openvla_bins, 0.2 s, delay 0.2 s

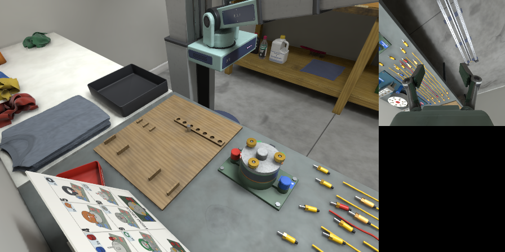R 584 -116 530, 6 73 68, 94 -27 20, 77. Camera 581, -6 -73 -68

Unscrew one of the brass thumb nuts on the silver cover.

96 138 126 132 180 175 175
